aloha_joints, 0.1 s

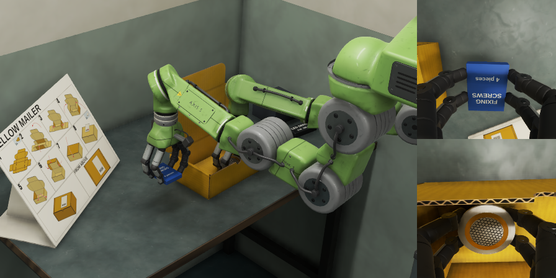R joints -18 20 49 24 34 -108 -39, 610 -34 821, 7 0 -100, -2 100 0, 46, tips 19 -33 146, 18 29 146, -18 30 146, -18 -30 146. L joints 4 13 73 19 48 -131 -45, 594 233 920, 0 0 -100, -2 100 0, 49, tips 18 33 146, 18 -32 146, -18 -32 146, -18 33 146. Torso joints 690. Base. Camera -513 1202 1876, 61 -62 -50, -70 -72 3
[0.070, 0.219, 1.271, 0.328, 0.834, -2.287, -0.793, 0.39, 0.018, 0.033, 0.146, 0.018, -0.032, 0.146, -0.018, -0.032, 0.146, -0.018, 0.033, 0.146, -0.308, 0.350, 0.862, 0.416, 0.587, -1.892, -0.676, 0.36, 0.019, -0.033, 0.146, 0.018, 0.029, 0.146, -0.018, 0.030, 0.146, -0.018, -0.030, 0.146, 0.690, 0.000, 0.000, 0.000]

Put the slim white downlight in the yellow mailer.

[0.070, 0.218, 1.271, 0.329, 0.834, -2.287, -0.793, 0.27, 0.018, 0.021, 0.144, 0.018, -0.014, 0.143, -0.018, -0.015, 0.143, -0.018, 0.015, 0.143, -0.307, 0.353, 0.859, 0.415, 0.587, -1.891, -0.677, 0.25, 0.019, -0.032, 0.146, 0.018, 0.028, 0.146, -0.018, 0.029, 0.146, -0.018, -0.029, 0.146, 0.690, 0.000, 0.000, 0.000]
